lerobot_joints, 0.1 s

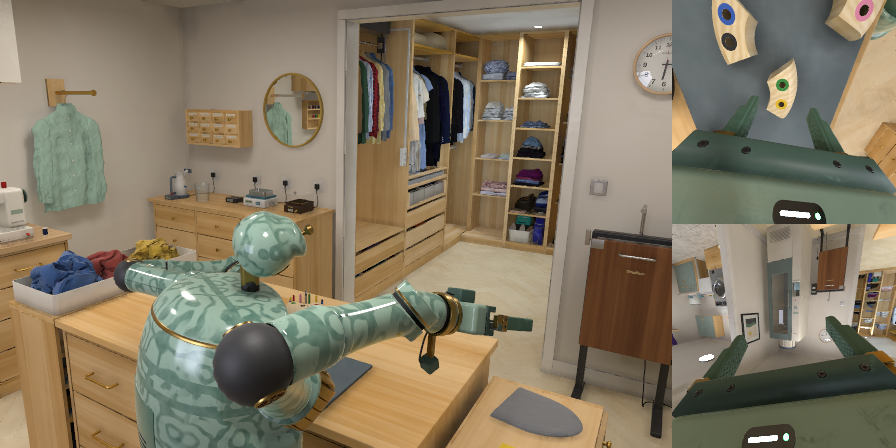R joints 53 141 -21 143 82 -22 57, 400 -354 1296, 96 6 -29, -12 97 -21, 110. L joints 97 127 -96 134 -126 102 -93, 197 501 954, 0 0 -100, -93 -37 0, 68. Torso joints 312. Base. Camera -254 -970 1671, 46 85 -23, 88 -48 1
{"right_j1.pos": 53.0, "right_j2.pos": 140.5, "right_j3.pos": -20.9, "right_j4.pos": 143.4, "right_j5.pos": 81.7, "right_j6.pos": -21.7, "right_j7.pos": 57.4, "right_grip.pos": 100, "left_j1.pos": 97.3, "left_j2.pos": 126.6, "left_j3.pos": -96.1, "left_j4.pos": 133.9, "left_j5.pos": -126.2, "left_j6.pos": 102.0, "left_j7.pos": -92.5, "left_grip.pos": 62, "t1.pos": 312.2, "forward.pos": 0.0, "left.pos": 0.0, "turn_left.pos": 0.0}

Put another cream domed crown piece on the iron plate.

{"right_j1.pos": 53.0, "right_j2.pos": 140.5, "right_j3.pos": -20.9, "right_j4.pos": 143.4, "right_j5.pos": 81.7, "right_j6.pos": -21.7, "right_j7.pos": 57.4, "right_grip.pos": 100, "left_j1.pos": 97.7, "left_j2.pos": 126.1, "left_j3.pos": -101.4, "left_j4.pos": 133.0, "left_j5.pos": -127.7, "left_j6.pos": 97.3, "left_j7.pos": -89.4, "left_grip.pos": 62, "t1.pos": 312.1, "forward.pos": 0.0, "left.pos": 0.0, "turn_left.pos": 0.0}
